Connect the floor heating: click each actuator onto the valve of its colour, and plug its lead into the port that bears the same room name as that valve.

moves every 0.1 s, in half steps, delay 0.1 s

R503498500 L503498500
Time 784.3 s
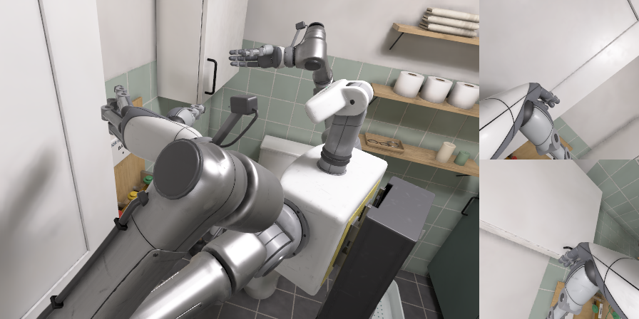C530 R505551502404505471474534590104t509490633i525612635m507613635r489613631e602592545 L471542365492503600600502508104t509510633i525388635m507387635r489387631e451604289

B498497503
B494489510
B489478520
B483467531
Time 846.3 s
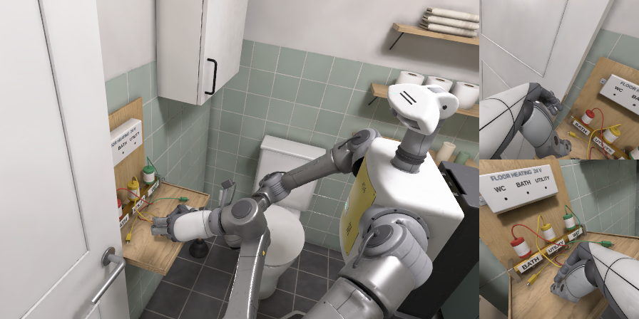C530 R459682434426558468460500592000t517541634i518560636m507547580r489544571e558673494 L469642405454557568583500556058t513486634i526412635m507412635r489456571e517647305

hold
hold
hold
R503494505501488498500t500498500i500502500
R502490510504476495500t499495500i499505500
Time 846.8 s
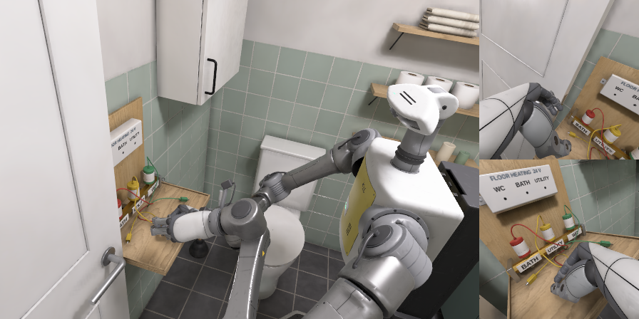C530 R459682434426559468460500592000t517541634i518560636m507547580r489544571e558673494 L469642405454557568583500556058t513486634i526412635m507412635r489456571e517647305

R499486514506458492500t499492500i499508500e500462577
R496482517509442489500t499490500i499511500e498440601
R495478522510430488500t498489500i499512500e498422611
R497476520512426489500t498489500i499512500e495406606
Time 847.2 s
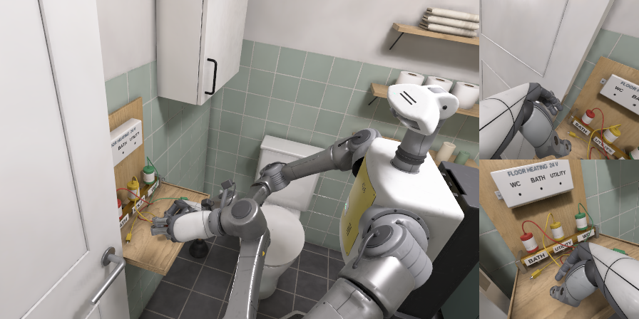C530 R459680436444565449432499574010t515532634i517569636m507547580r489544571e558662513 L469642405454557568583500556058t513486634i526412635m507412635r489456571e517647305

R495476519513426490500t499492500e487390592
R496478517515426491500t499495500i500505500e477374577
R496478517516426493500e468358559
R495480516517428495500e457340537
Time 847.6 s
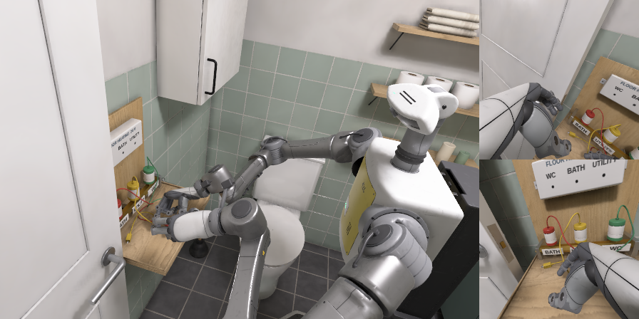C530 R459677438475573436407499536024t514523634i516579636m507547580r489544571e556645527 L469642405454557568583500556058t513486634i526412635m507412635r489456571e517647305

R496480515514440498500
R496484512510452500500
R499488507508456499500
R496488512510462500500e451356453 Le501500498
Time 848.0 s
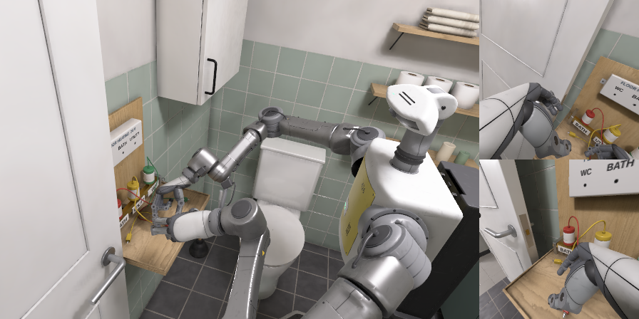C530 R460675440507580440401500489025t514522634i516580636m507547580r489544571e546609529 L469642405454557568583500556058t513486634i526412635m507412635r489456571e516647305

R493486512510470503500e464406456
R499490504509472502500e483484476
R506494499509472502500
R506494502506472502500
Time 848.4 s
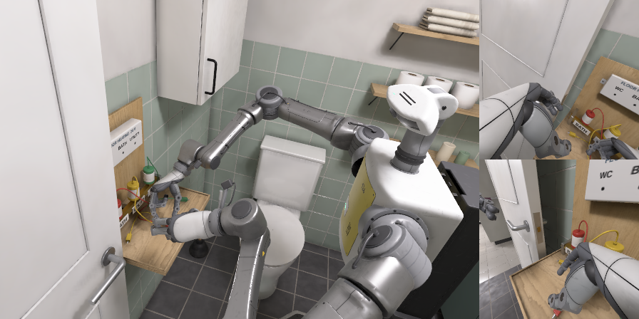C530 R458673442517583447405499469025t514522634i516580636m507547580r489544571e541598524 L469642405454557568583500556058t513486634i526412635m507412635r489456571e517647305

R503494505507466503500
R501492506512450504500
R501490506514434508500
R502490507512428510500
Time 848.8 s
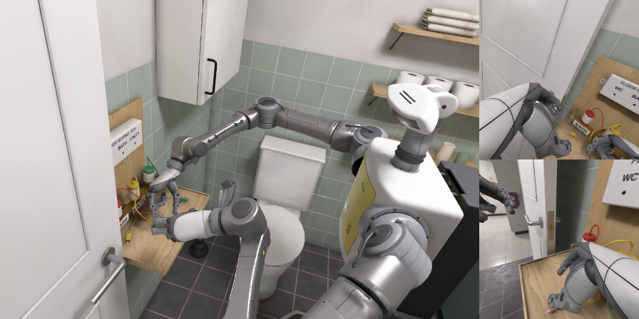C530 R459672444527586458416500446025t514522634i516580636m507547580r489544571e540608522 L469642405454557568583500556058t513486634i526412635m507412635r489456571e517647305

R504490508510426513500e454518417
R504492508509426515500e453504406
R505496507509430515500
R506508505508440512500
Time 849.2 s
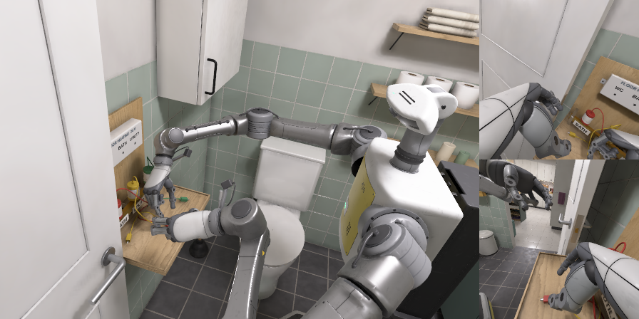C530 R459671446535592481454499411025t514522634i516580636m507547580r489544571e532612508 L469642405454557568583500556058t513486634i526412635m507412635r489456571e517647305

R508522506505454509500
R509536505503472505500
R509540505503488503500
R507528503
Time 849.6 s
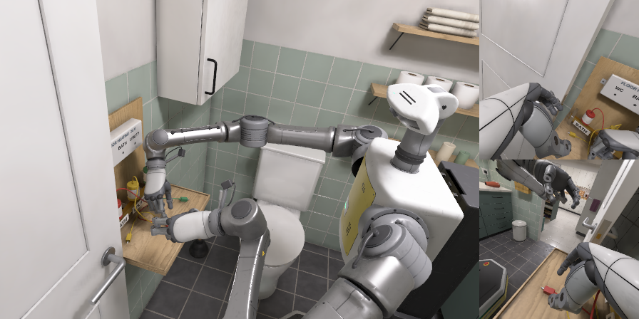C530 R460675448533594495486499401025t514522634i516580636m507547580r489544571e527614494 L469642405454557568583500556058t513486634i526412635m507412635r489456571e517647305

R506514502
hold
hold
R504498501
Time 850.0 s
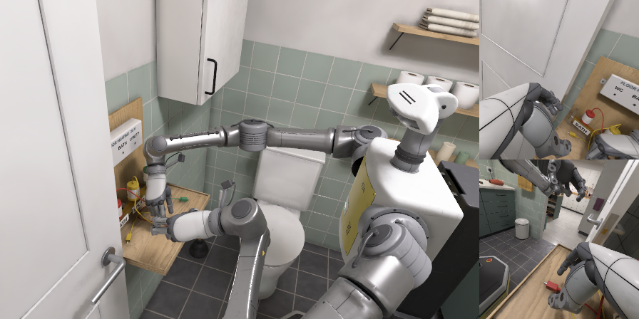C530 R460680448533594496488500401025t514522634i516580636m507547580r489544571e527617493 L469642405454557568583500556058t513486634i526412635m507412635r489456571e517647305

hold
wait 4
R507498501
hold
hold
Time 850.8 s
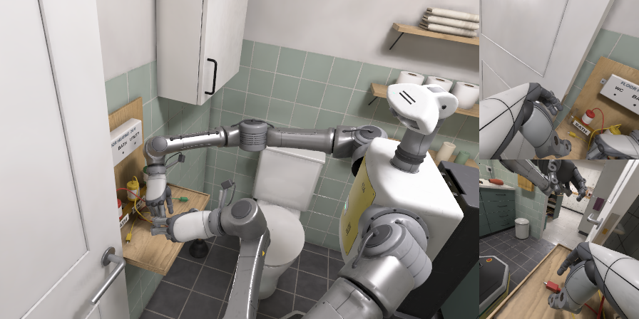C530 R460680448533594496488500401025t514522634i516580636m507547580r489544571e527617493 L469642405454557568583500556058t513486634i526412635m507412635r489456571e517647305

hold
R506502499t501504500i500497500
R505508497t501507500i500494500
R505518494
R505524494499500502500t501505500i500494500m500500501
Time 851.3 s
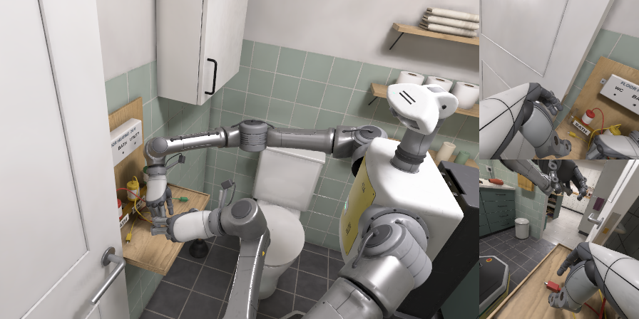C530 R461681447533594496488500401021t514525634i517578636m507547580r489544571e527618493 L469642405454557568583500556058t513486634i526412635m507412635r489456571e517647305

R508526493t501504500i500494500
R508522499t501504500i500494500
R507516501t501504500i500494500
R507510501t501504500i500494500
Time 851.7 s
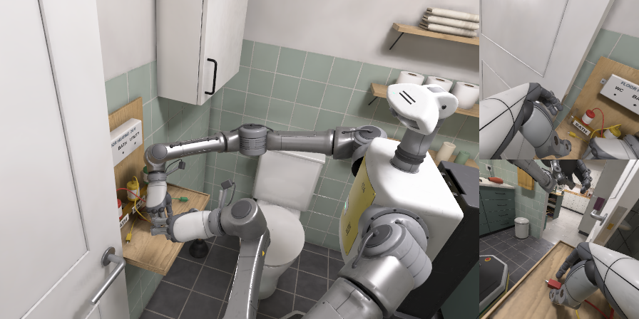C530 R461686446532595496488500401012t515531634i517570636m507547580r489544571e528621491 L469642405454557568583500556058t513486634i526412635m507412635r489456571e517647305

Rt501504500i501494500
Rt501504500i501493500
Rt501505500i501493500
Rt501503500i500497500
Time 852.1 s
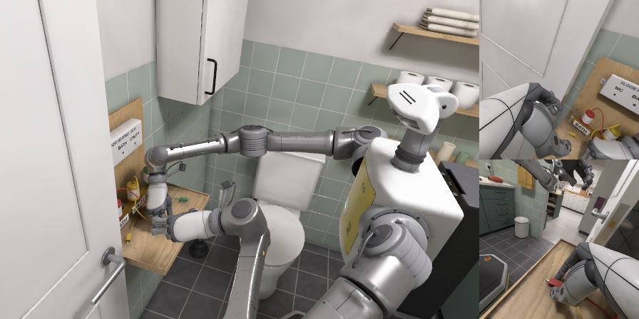C530 R461688446532595496488500401005t516534635i517563636m507547581r489544571e528622491 L469642405454557568583500556058t513486634i526412635m507412635r489456571e517647305

R504500501t501508498i501491497m500500499
Rt502516494i503484493m500500496r500500497
Rt502523491i504478490
Rt502523492i503480491m500500496r500500497
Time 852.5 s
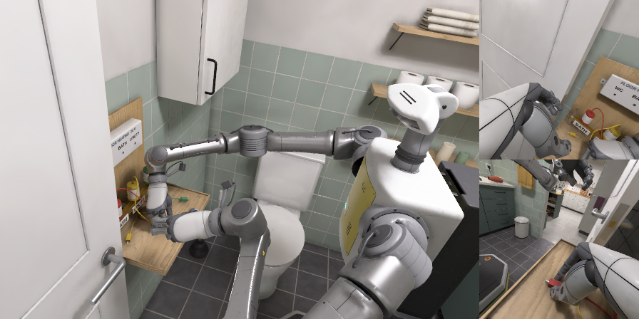C530 R461688446532595496488500401003t516535635i518561636m507547579r489544570e528622491 L469642405454557568583500556058t513486634i526412635m507412635r489456571e517647305

Rt502523492i502479491m500500497r500500497
R506496499t502522492m500500497r500500497
R504486501t502522492m500500497r500500497e497488495
R504474501500502500500t502515495i491485493m500500497r500501497
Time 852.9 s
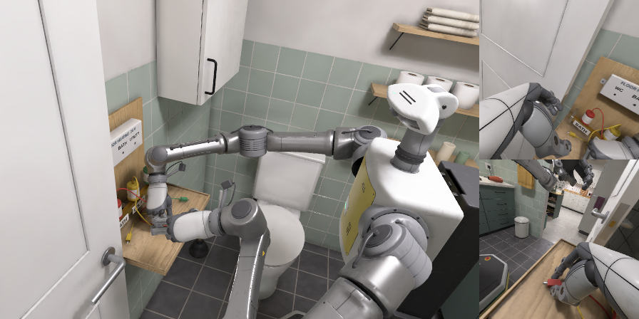C530 R461688446532595496488500401000t516537634i529558636m507547575r489544566e528622491 L469642405454557568583500556058t513486634i526412635m507412635r489456571e517647305

R502456504502514501500t504509497i488491496m500500497r500501497
R498446506503528500500t504509498m500500497r500501497
R493446512504548498500t504512497i500489496m500500497
R489452514505564497500t505515496i502488496m500501497r500501498e530462578
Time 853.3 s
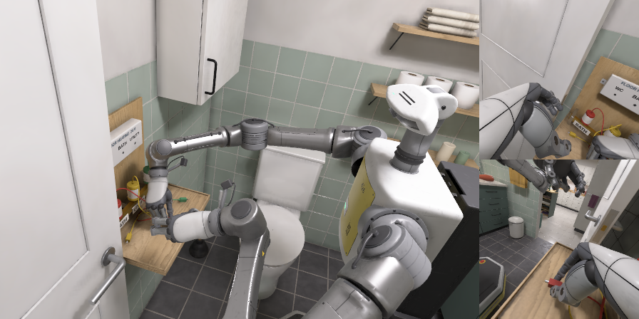C530 R460679447532595493474502403003t516535634i517560636m507547570r489545562e530615503 L469642405454557568583500556058t513486634i526412635m507412635r489456571e517647305

R489456517505572497500t504513496i501490497e528454577
R487456516505576497500t504515496i502487496r500502499e530444568
R487460516504576495500t504516495i502484494e526436551
R486456514504576495500t504518494i503481493
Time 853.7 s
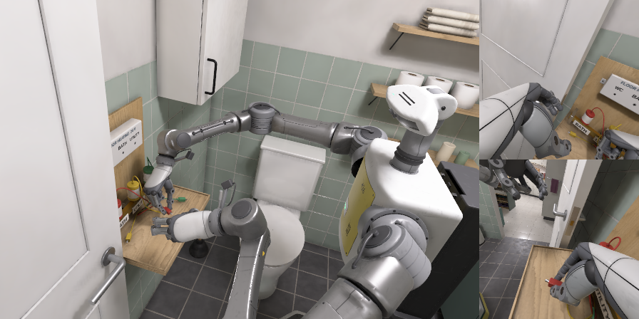C530 R457672449529594484435507424002t516537634i517562636m507548568r489546560e535607515 L469642405454557568583500556058t513486634i526412635m507412635r489456571e516648305

R486456514502576494500t505520493i504479491
R487460513502576494500t505522492i504478490
R486458514501576493500
R487460513501576493500
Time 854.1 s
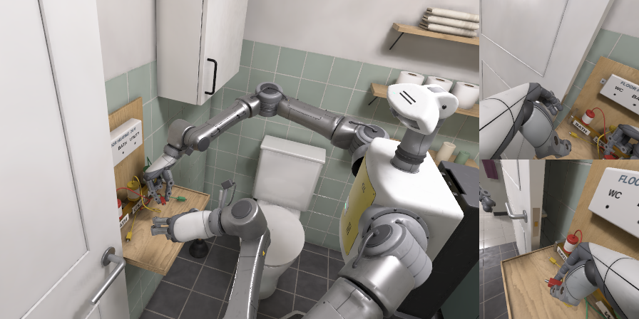C530 R453663451521594472406512469002t516537634i520561636m507548568r489547560e539590521 L469642405454557568583500556058t513486634i526412635m507412635r489456571e517647305

R489460514501578493500t505522492i498478490e500452484
R487458513498578493500e496460479
R487458513498576493500t506522492
R487458513496576492500t506522492
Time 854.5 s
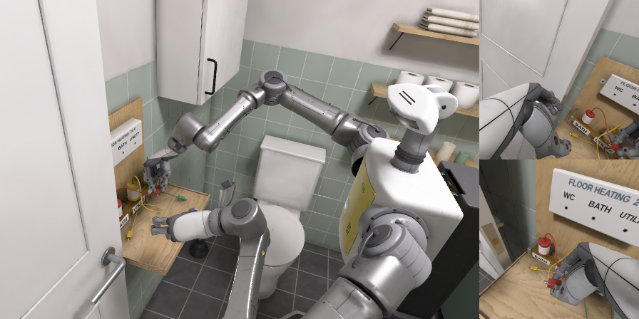C530 R449654454506593463406518529001t516537634i520561636m507548568r489547560e540578518 L469642405454557568583500556058t513486634i526412635m507412635r489456571e517647305

R488458511495576493500t506522492i501479491
R488458511495578493500t506522492e482472455
R488460511495578493500t507522492e480472448
R490458510494576495500t507522492e478476444
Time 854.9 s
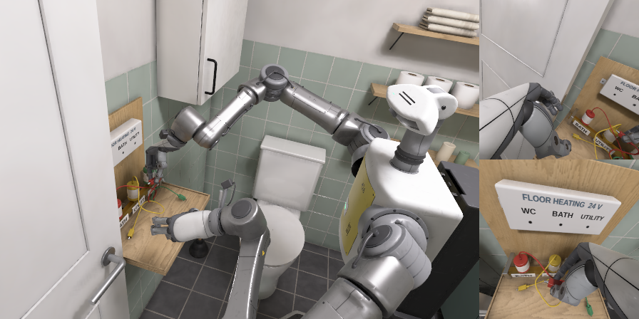C530 R446647456492591460430523568002t516537634i519561636m507548568r489547560e538573513 L469642405454557568583500556058t513486634i526412635m507412635r489456571e517647305

R491460508494576495500t507522492e479482443
R490460510493576497500t507522492e478486438
R488458508493576497500t507522492e476490434
R488460508491574498500t507522492e474494430
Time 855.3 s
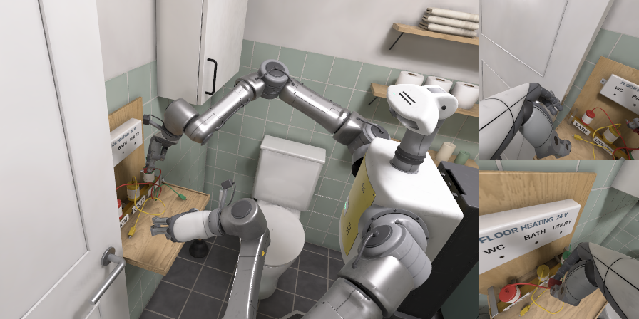C530 R442638459473590465476529593002t516537634i519561636m507548568r489547560e535568502 L469642405454557568583500556058t513486634i526412635m507412635r489456571e517647305

R483464509493566499500t507522492
R474470510496552499500t507522492
R467476512496532499500t508522492
R467486512498514499500t508522492
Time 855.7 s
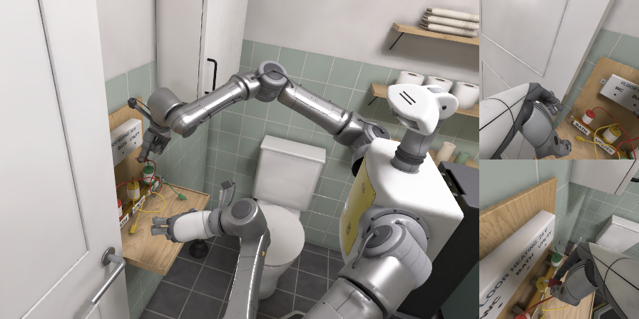C530 R437631461460588477520534592002t516537634i519561636m507548568r489547560e531567490 L469642405454557568583500556058t513486634i526412635m507412635r489456571e517647305

R476494511500504500500t508522492
R487496507t508522492
Rt508519493i501481492
Rt506512496i500488495
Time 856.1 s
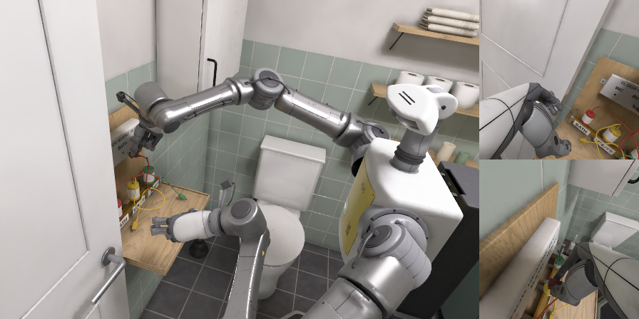C530 R431629463459589478526534590002t516537634i519561636m507548568r489547560e528571483 L469642405454557568583500556058t513486634i526412635m507412635r489456571e517647305

Rt505510497i500490496
Rt505510497
Rt505510497
Rt505510498i502489497
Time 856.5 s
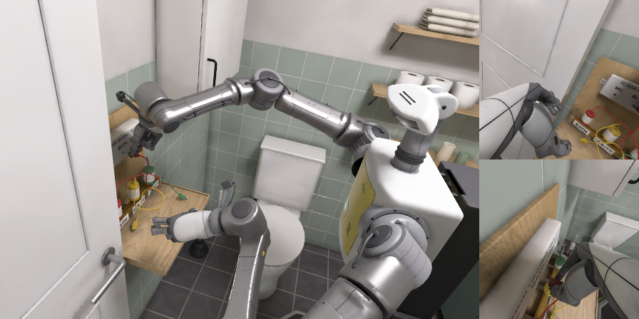C530 R431629463459588478526534590002t516537634i517562636m507548568r489547560e528571483 L469642405454557568583500556058t513486634i526412635m507412635r489456571e517647305

Rt505510498
Rt505510498
Rt505510497
R503498503t505510497
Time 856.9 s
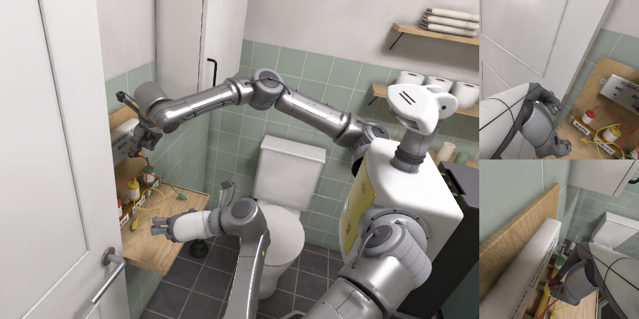C530 R431629463459588478526534590002t516536635i518562636m507548568r489547560e528571483 L469642405454557568583500556058t513486634i526412635m507412635r489456571e517647305

R500500503500500503500t505510497
R496500502t505510497
R493500502502500504500t505510497
R492500504501502506500t505510497
